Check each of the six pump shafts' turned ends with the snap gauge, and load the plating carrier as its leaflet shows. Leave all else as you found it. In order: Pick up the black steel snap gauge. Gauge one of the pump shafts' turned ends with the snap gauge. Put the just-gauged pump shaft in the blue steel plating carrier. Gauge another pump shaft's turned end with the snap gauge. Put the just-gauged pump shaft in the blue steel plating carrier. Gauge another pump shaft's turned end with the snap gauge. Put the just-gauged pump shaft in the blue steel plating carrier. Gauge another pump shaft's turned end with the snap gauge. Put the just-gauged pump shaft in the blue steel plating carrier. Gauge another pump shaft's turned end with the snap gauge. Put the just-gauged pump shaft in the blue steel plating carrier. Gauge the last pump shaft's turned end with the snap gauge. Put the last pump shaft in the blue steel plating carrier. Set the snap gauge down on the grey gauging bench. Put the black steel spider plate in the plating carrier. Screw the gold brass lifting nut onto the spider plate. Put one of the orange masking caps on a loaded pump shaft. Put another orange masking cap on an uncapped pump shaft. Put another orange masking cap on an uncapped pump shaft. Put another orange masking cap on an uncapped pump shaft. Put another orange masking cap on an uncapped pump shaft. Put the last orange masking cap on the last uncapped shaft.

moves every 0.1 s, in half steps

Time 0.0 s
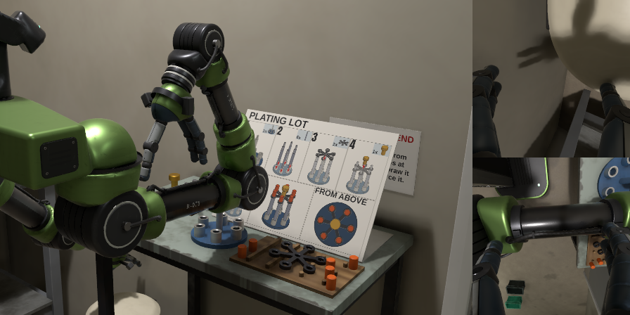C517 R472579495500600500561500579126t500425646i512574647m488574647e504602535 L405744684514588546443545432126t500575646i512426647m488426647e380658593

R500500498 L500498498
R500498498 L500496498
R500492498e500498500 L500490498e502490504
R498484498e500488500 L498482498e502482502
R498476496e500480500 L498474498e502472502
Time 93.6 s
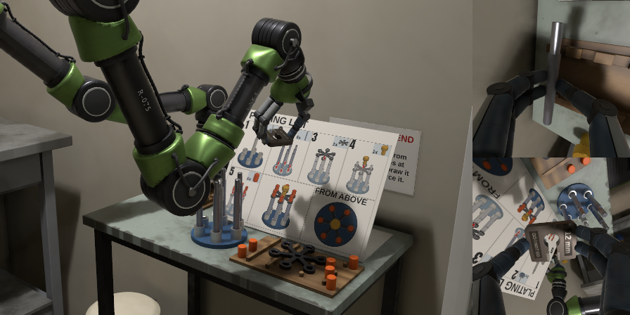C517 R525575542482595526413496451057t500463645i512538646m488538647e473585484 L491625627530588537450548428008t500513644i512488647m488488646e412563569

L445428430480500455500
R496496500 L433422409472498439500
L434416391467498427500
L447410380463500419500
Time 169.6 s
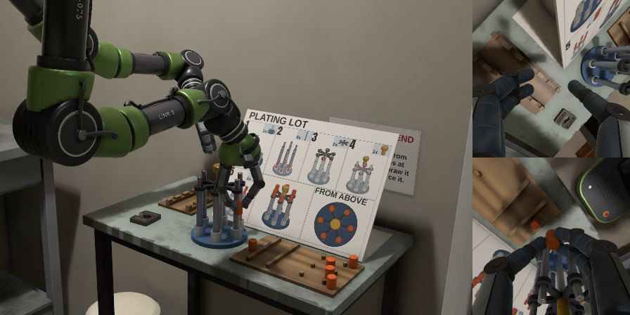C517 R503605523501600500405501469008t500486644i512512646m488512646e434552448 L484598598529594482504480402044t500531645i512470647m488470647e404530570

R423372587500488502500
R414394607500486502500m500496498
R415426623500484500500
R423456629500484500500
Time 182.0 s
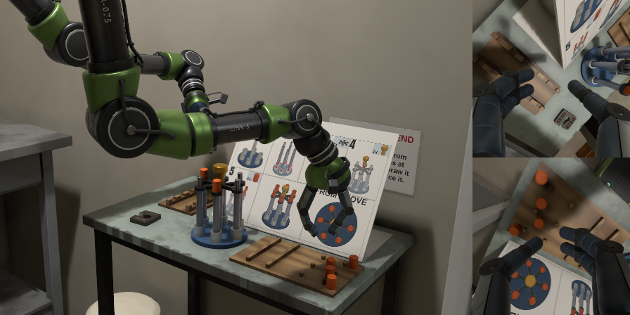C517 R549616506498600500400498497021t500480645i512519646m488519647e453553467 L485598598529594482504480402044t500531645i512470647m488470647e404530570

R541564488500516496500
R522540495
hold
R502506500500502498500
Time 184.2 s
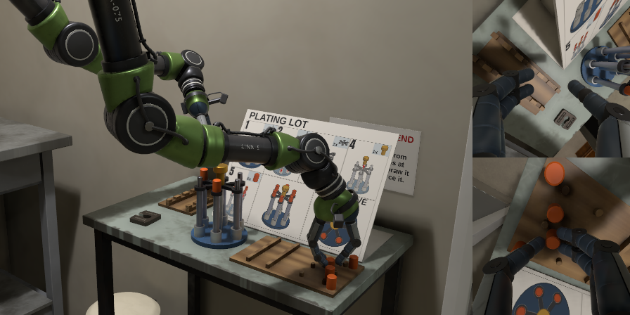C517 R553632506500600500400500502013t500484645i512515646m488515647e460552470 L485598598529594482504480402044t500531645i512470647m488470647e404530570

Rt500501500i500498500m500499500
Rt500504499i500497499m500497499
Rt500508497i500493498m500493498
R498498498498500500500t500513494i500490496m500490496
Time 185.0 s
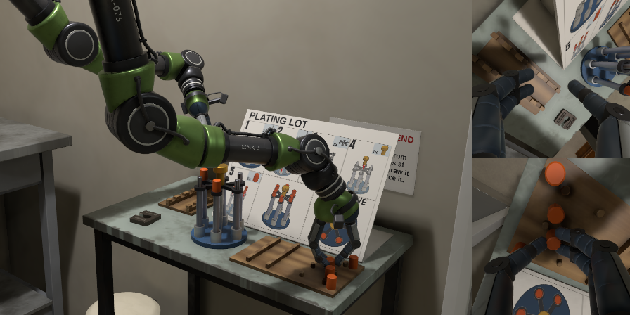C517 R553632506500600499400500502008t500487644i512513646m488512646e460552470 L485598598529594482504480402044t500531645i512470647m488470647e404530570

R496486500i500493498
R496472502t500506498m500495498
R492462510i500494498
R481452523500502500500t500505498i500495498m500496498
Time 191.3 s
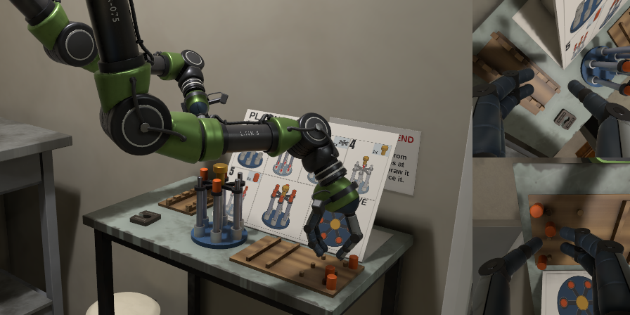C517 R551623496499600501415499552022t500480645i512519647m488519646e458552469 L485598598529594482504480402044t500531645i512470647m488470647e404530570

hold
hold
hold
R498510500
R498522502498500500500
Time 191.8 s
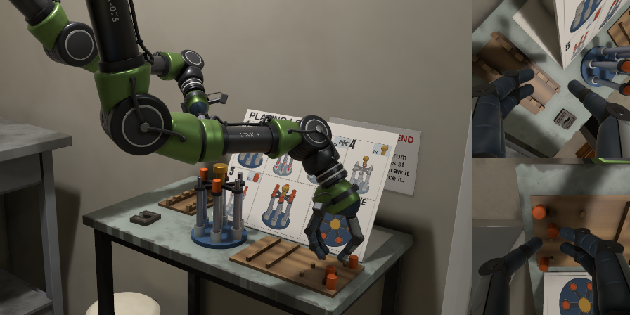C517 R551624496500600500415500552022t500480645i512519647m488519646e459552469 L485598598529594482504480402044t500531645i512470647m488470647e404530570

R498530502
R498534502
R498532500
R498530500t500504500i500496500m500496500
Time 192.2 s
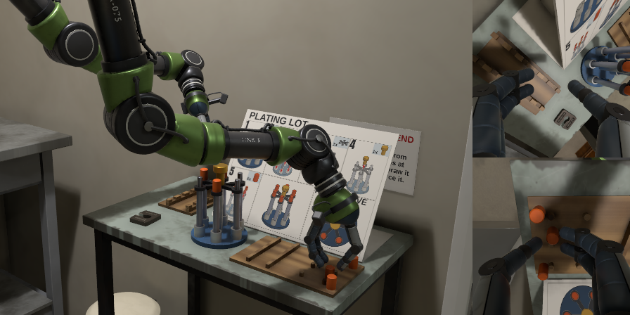C517 R551629496500600499415500552022t500480645i512519647m488519646e460552470 L485598598529594482504480402044t500531645i512470647m488470647e404530570

R498522500i500495500m500495500
R498514500t500504500i500495500
Rt500504499i500497499m500497499
Rt500511496i500492497m500492497
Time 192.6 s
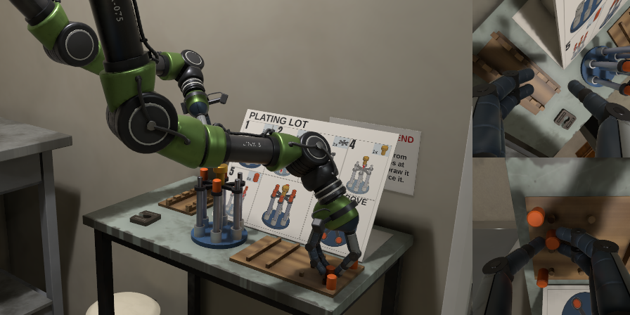C517 R551632496500600499415500552013t500484645i512514646m488514646e461552470 L485598598529594482504480402044t500531645i512470647m488470647e404530570

Rt500502499i500498499m500498499
Rt500506498i500494498m500494498
Rt500511496i500490497m500490497
Rt500513494i500489496m500489496
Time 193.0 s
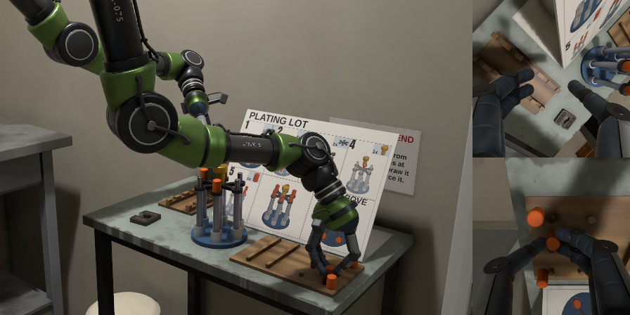C517 R551632496500600499415500552008t500487644i512513646m488512646e461552470 L485598598529594482504480402044t500531645i512470647m488470647e404530570

R498496498t500512495m500491497
R498486498t500510496m500493497
R496472500t500508497i500491497m500493498
R488460508500498500500t500507497m500494498
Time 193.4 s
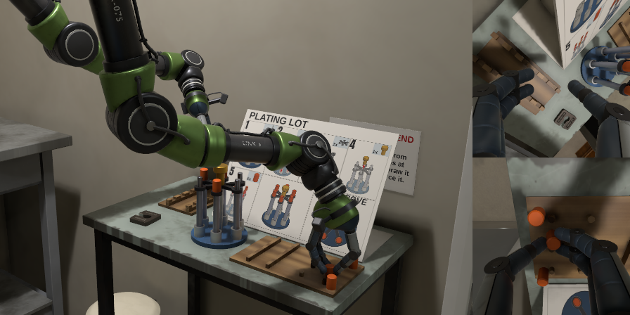C517 R551631496500600499415500552007t500487644i512513646m488512646e461552470 L485598598529594482504480402044t500531645i512470647m488470647e404530570

R473448519500496500500i500492497
R450430540500492500500t500506498
R428410557500488500500i500493497m500495498
R407396570500486500500t500506498
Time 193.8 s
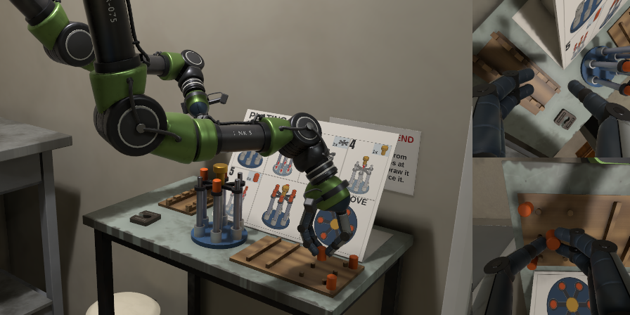C517 R546621501500600499413500549008t500487644i512513646m488512646e455553468 L485598598529594482504480402044t500531645i512470647m488470647e404530570

R393390580500486500500t500506498i500494498
R383392584500486502500
R377398587500486502500m500496498
R371404587500486502500t500505498m500496499
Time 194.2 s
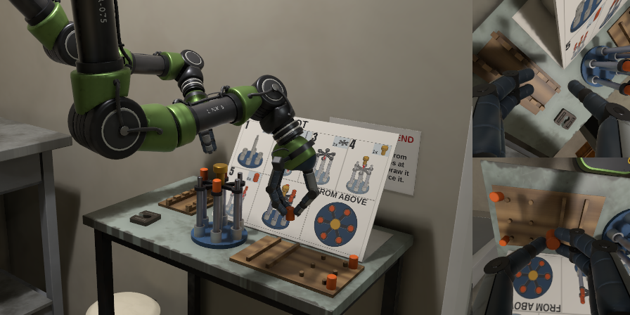C517 R529605514501600499409501542008t500487644i512513646m488512646e447554465 L485598598529594482504480402044t500531645i512470647m488470647e404530570

R366412589500486502500
R360420589500486502500
R358430591500486502500
R354446588500486502500
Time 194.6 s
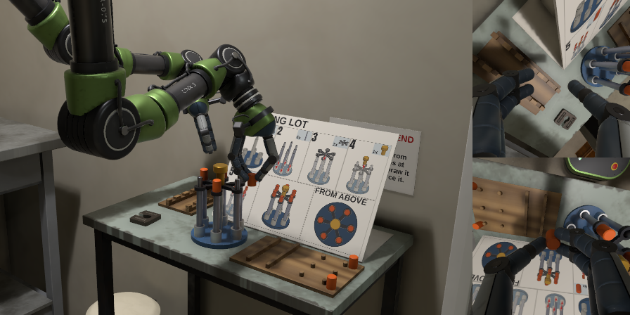C517 R509592528501600499406501535008t500486644i512513646m488512646e445554463 L485598598529594482504480402044t500531645i512470647m488470647e404530570

R355464586500488502500i500495498
R369488575t500504499m500497499
R392510560500494502500
R424526541
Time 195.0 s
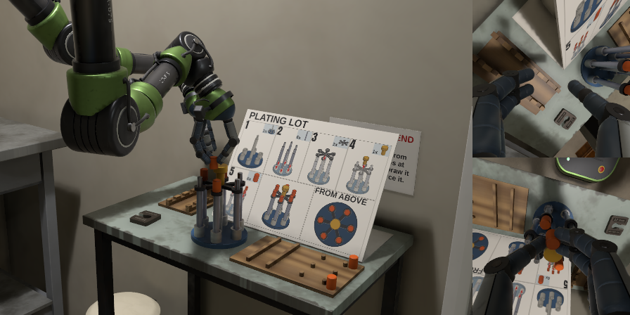C517 R488588540501600499405502530009t500486645i512513646m488512646e446554466 L485598599529594482504480402044t500531645i512470647m488470647e404530570

R453534524i500496499
R476526511
R488516504502500502500t500504499m500498499
R496506500t500503499
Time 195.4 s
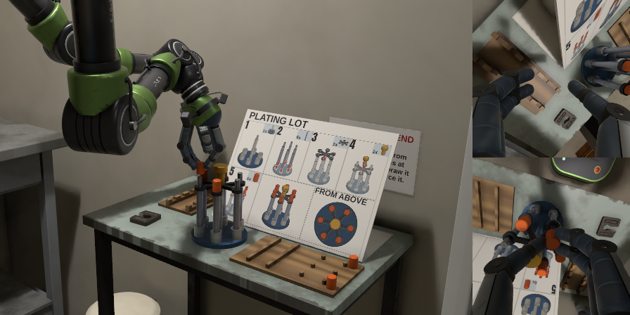C517 R482593543500600498404501529009t500486645i512513646m488512646e445554467 L485598599529594482504480402044t500531645i512470647m488470647e404530570

Ri500497499
Rt500502499m500498499
Rm500499499
hold
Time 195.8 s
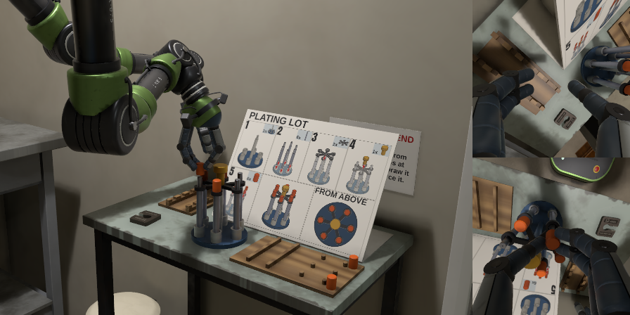C517 R482593543500600499404500530010t500486645i512513646m488512646e445554466 L485598598529594482504480402044t500531645i512470647m488470647e404530570

Rt500504499i500496499m500498500
Rt500506498i500495498m500496499
Ri500494498m500495499
hold
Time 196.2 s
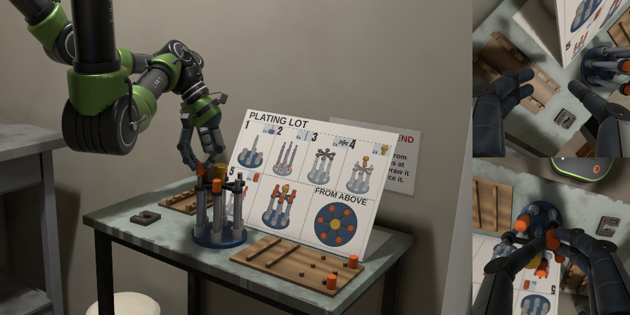C517 R482593543500600499404500530009t500486645i512513646m488512646e445554466 L485598599529594482504480402044t500531645i512470647m488470647e404530570

Rt500504499i500495499m500496499
Ri500496499m500498499
Rt500503499
Rt500502500i500497499m500499500
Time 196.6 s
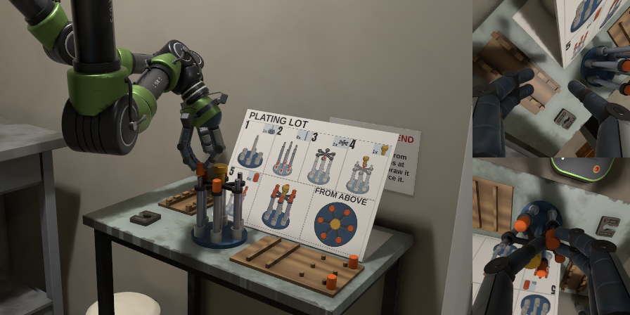C517 R482593543500600499404500530009t500486645i512513647m488512646e445554466 L485598599529594482504480402044t500531645i512470647m488470647e404530570

Rt500501500i500498499
R500502498500500502500i500499499m500500499
R500506498502500508500t500501500m500500499
R500514498502500510500
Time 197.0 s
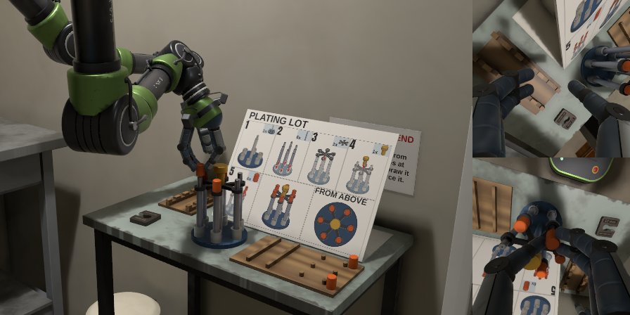C517 R483594543498600499404498530011t500485646i512513646m488513646e445554467 L485598599529594482504480402044t500531645i512470647m488470647e404530570

R498522498
R498530498t500502499
R498536498
R498532498
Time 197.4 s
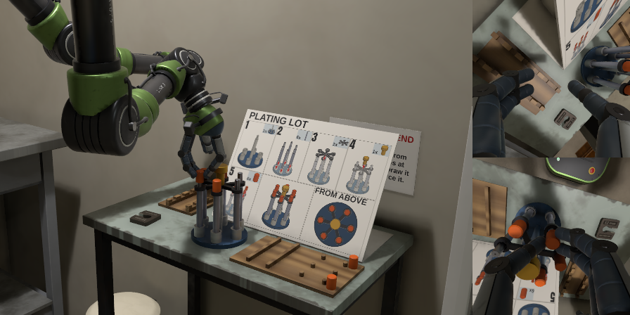C517 R483598543495600499405496530010t500485645i512513646m488513646e445554466 L485598599529594482504480402044t500531645i512470647m488470647e404530570

Rt500503499i500497499m500498500
R498510498t500504499i500496499m500497500
Rt500505498
Rt500504498m500497499
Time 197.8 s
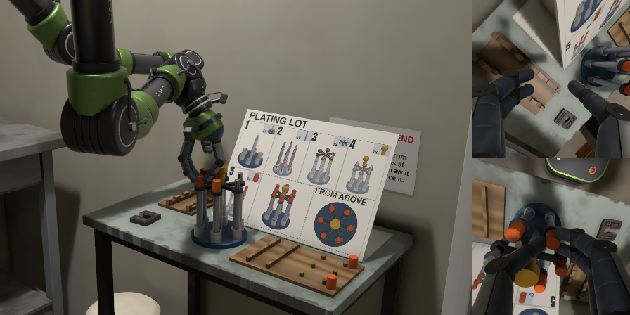C517 R482600543495600500405496530009t500486645i512513646m488513646e445554466 L485598599529594482504480402044t500531645i512470647m488470647e404530570

Rt500502499i500497499m500498499
Ri500498499m500499499
R498498498t500501500i500499500m500499500
R498496498i500500501m500500501
Rt500499500i500502500m500501500
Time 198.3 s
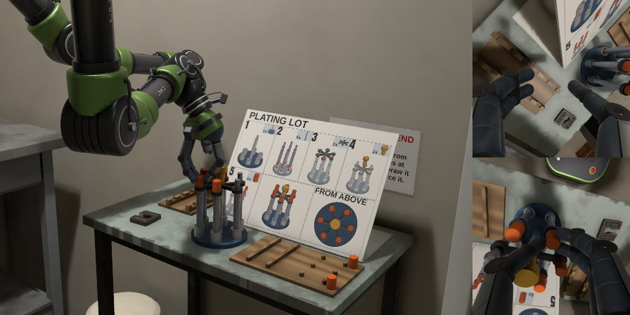C517 R482600543495600500405496530011t500485645i512514647m488513647e445554466 L485598599529594482504480402044t500531645i512470647m488470647e404530570

Rt500498500i500503500m500503500
R498488498t500496500i500504500m500504500
R498474498i500504500m500504500
R500462498m500503500
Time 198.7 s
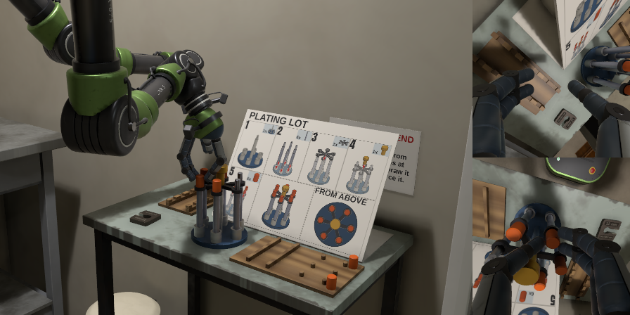C517 R482599543495600500405496530018t500482645i512517647m488517647e445554466 L485598599529594482504480402044t500531645i512470647m488470647e404530570

R502460498t500498500m500502500
R512462488
R529466473m500501500
R556472452500506500500
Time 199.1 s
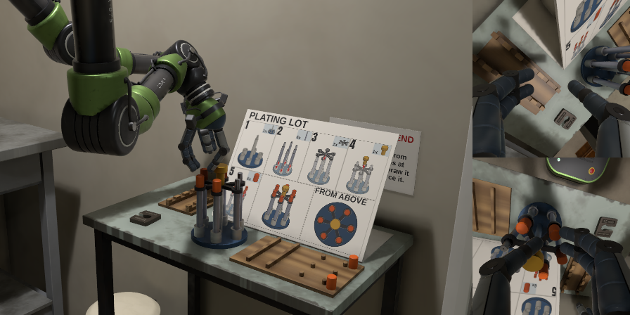C517 R484593542495600500405496530021t500480645i512519647m488519647e446554466 L485598599529594482504480402044t500531645i512470647m488470647e404530570

R583482427500516498500
R606496410500526498500
R618510398500532496500
R620526395498534496500
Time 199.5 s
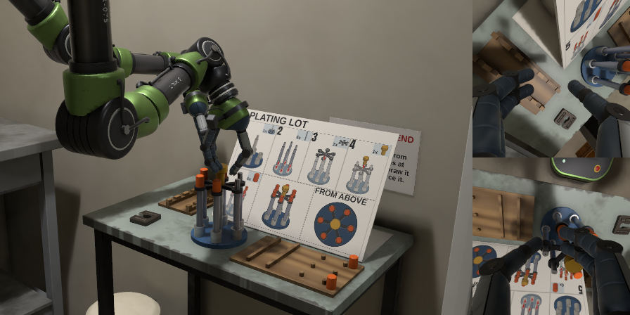C517 R499591530496600501408496540021t500480645i512519647m488519647e445554463 L485598598529594482504480402044t500531645i512470647m488470647e404530570

R622538395498534496500
R620548395498534496500
R620556397498534496500
R616564398498534496500
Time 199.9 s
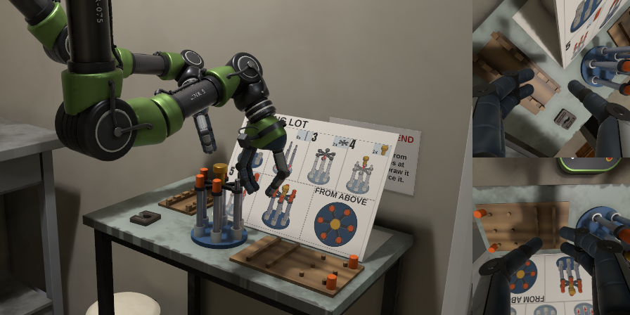C517 R518598514497600501417497556021t500480645i512519647m488519647e445554463 L485598598529594482504480402044t500531645i512470647m488470647e404530570

R614572400498534496500
R612578402498534496500
R610582404498534496500
R600582410498534496500
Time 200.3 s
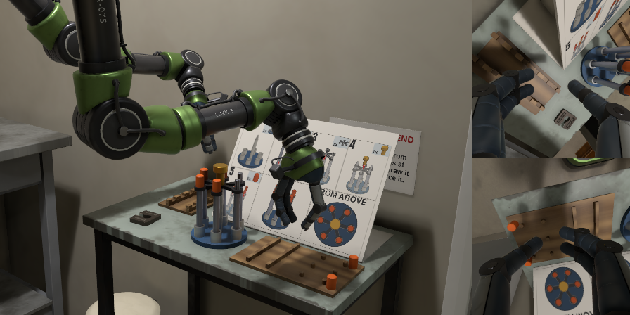C517 R536610499497600501428498570021t500480645i512519647m488519647e450553466 L485598598529594482504480402044t500531645i512470647m488470647e404530570

R587576421498534496500
R571564437498528496500
R552550454498522496500
R533534469498514496500
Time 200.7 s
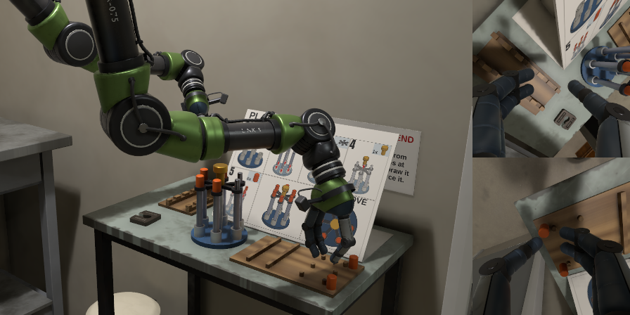C517 R548621488499600500440499580021t500480645i512519647m488519647e459552469 L485598598529594482504480402044t500531645i512470647m488470647e404530570

hold
hold
hold
hold
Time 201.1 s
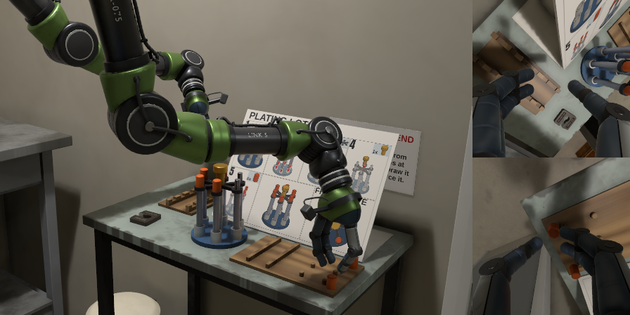C517 R550623486500600500443500582021t500480645i512519647m488519647e461552469 L485598598529594482504480402044t500531645i512470647m488470647e404530570

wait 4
R496498500
hold
hold
R498508502
R496520504502500500500
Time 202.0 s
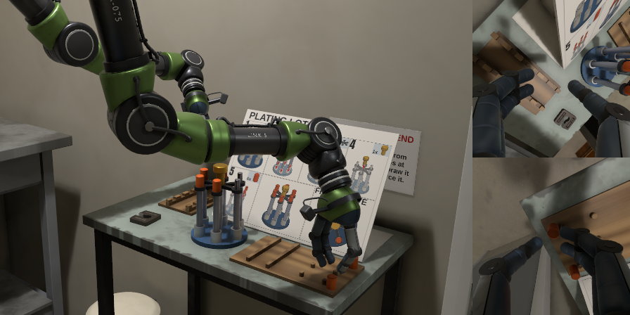C517 R550624486500600500443500582021t500480645i512519647m488519647e461552469 L485598598529594482504480402044t500531645i512470647m488470647e404530570

R498530504
R496534502
R498532500
R498530500t500504500i500495500m500495500
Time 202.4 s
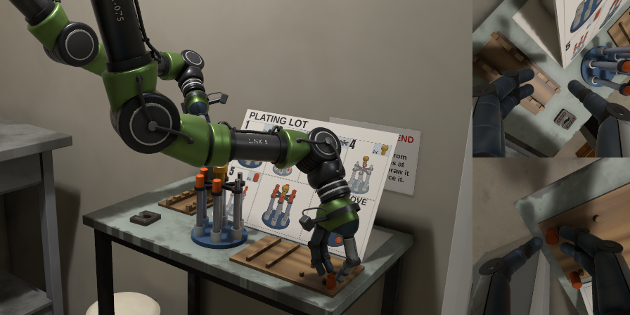C517 R550629487499600500443499582021t500480645i512519647m488519647e462552470 L485598598529594482504480402044t500531645i512470647m488470647e404530570

R498522500
R498514500t500505500m500495500
Rt500507498i500494498m500494498
Rt500501500i500499500m500499500
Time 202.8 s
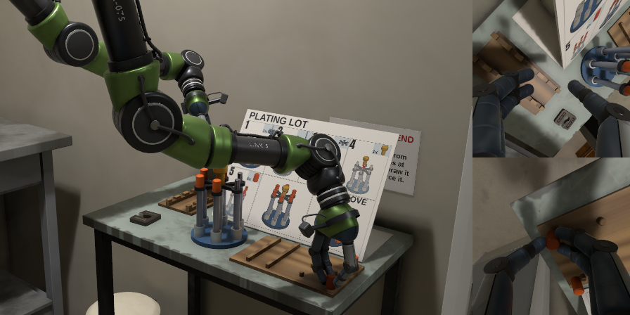C517 R550632487500600501443499582010t500486645i512513646m488513646e463551470 L485598598529594482504480402044t500531645i512470647m488470647e404530570

Rt500503499i500496499m500497499
Rt500507497i500494498m500494498
Rt500508497
Rt500506498
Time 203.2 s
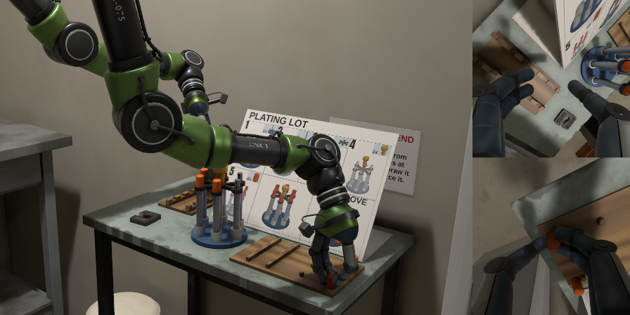C517 R550632487500600501443499582009t500487644i512513646m488513646e463551470 L485598598529594482504480402044t500531645i512470647m488470647e404530570

R498496498
R498484498t500504499
R496472500i500496499m500496499
R490458508500496500500t500504499
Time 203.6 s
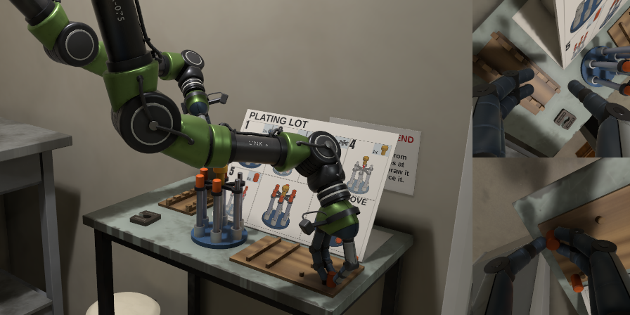C517 R550630487500600501443499582009t500486645i512513646m488513646e463552470 L485598598529594482504480402044t500531645i512470647m488470647e404530570

R479450517500488500500t500504499i500497499m500497499
R463436533500466500500t500503499
R446424548500444500500t500502499i500498499m500498499
R427410571502424500500t500501500i500499500
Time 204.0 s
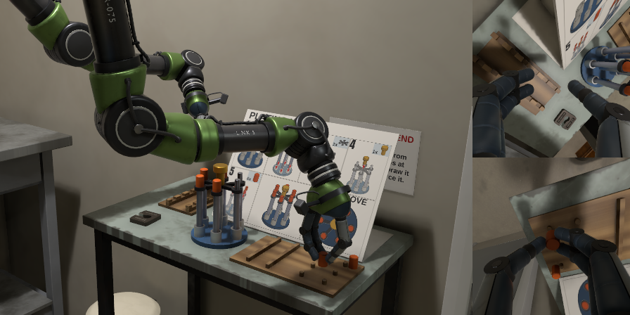C517 R545620492500600500429499570010t500485645i512513646m488513646e456553468 L485598598529594482504480402044t500531645i512470647m488470647e404530570

R413404589502412502500m500499500
R402404604502410502500
R396410612502410502500t500502499
R393420620502412502500t500501499
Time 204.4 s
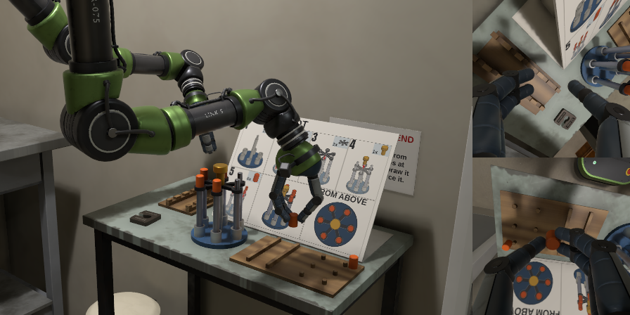C517 R530606508499600500405499530011t500485645i512513647m488513647e445554463 L485598598529594482504480402044t500531645i512470647m488470647e404530570

R391428624502414502500i500499499
R393438626502416502500
R395446624502418502500
R406458612502426502500t500504499i500497499m500497499
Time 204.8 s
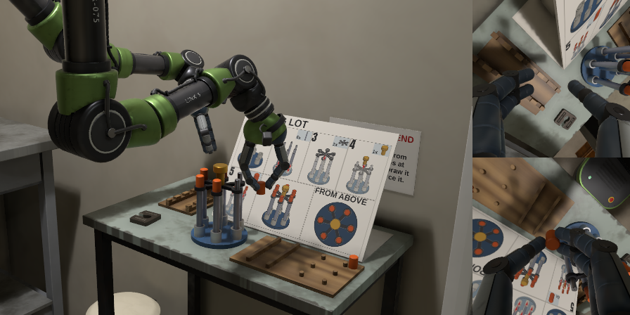C517 R514596527498600499401498485011t500485645i512513646m488513647e442554460 L485598598529594482504480402044t500531645i512470647m488470647e404530570

R418468599502438502500t500506498i500496499m500495498
R437478580502456502500i500495499
R454488558502474502500
R471494535t500504499i500496499
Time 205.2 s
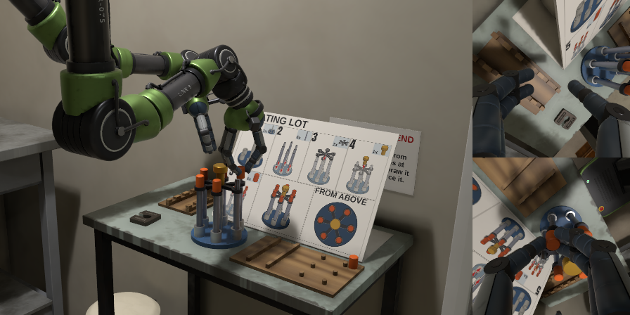C517 R505593540498600499407498463009t500486645i512512647m488513646e444554461 L485598599529594482504480402044t500531645i512470647m488470647e404530570

R485496517502494502500t500503499i500497499m500497499
Rt500502499i500498499
Rm500498499
Rt500501500i500499500
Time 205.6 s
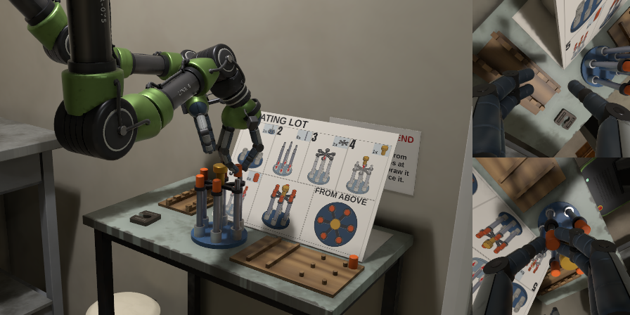C517 R504593541497600500408497461010t500485645i512513647m488513646e444554462 L485598598529594482504480402044t500531645i512470647m488470647e404530570

Rt500502499i500498499
R498500500t500504499i500497499m500496499
R498506498498500502500m500497499
R498514498496500504500t500505499
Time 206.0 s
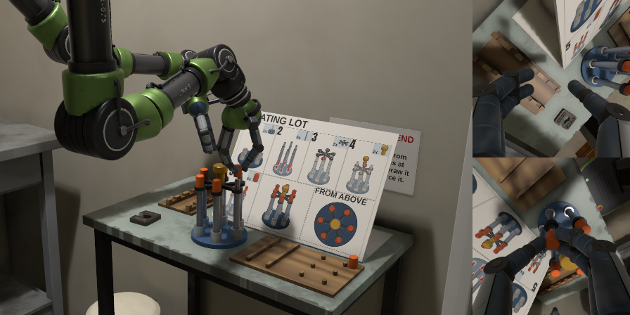C517 R504593541497600499408497461010t500486645i512512647m488513646e444554462 L485598598529594482504480402044t500531645i512470647m488470647e404530570

R498522498t500504499
R498528498t500503499
R498534498t500502499i500498499m500498499
R498534498t500501499i500499499
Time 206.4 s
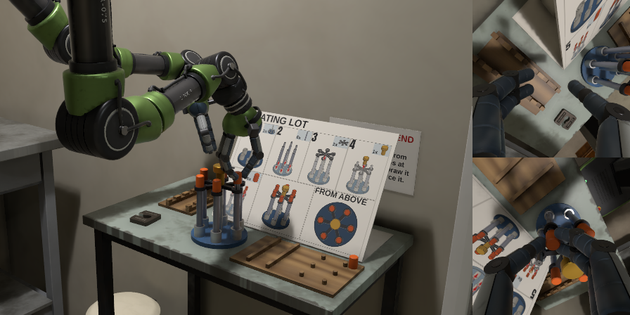C517 R504598541495600498408495461010t500485645i512513646m488513646e445554463 L485598599529594482504480402044t500531645i512470647m488470647e404530570

R498526498t500501500m500499500
Rt500502499m500498499
Rt500505499i500496499m500496499
Rt500506498m500495498
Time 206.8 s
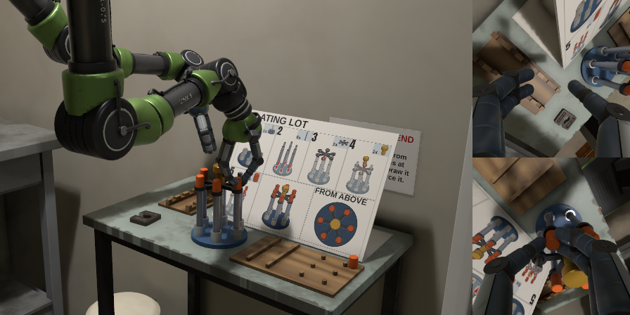C517 R504600541495600498408495461010t500486645i512513646m488513646e444554462 L485598598529594482504480402044t500531645i512470647m488470647e404530570

Rt500506498i500495499
Ri500496499
Rt500503499i500497499m500497499
Rt500501500i500499500m500499500
R498496500t500499500i500501500m500501500
Rt500498500i500502500m500502500
R498494500t500497500i500504500m500504500
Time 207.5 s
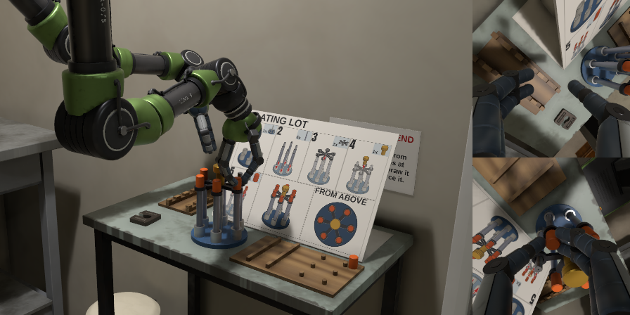C517 R504600541495600498408495461013t500484645i512514647m488514647e444554462 L485598598529594482504480402044t500531645i512470647m488470647e404530570

R498480498t500496500i500504500m500504500
R498466498t500498500
R502460496t500498500i500503500m500502500
R512464492
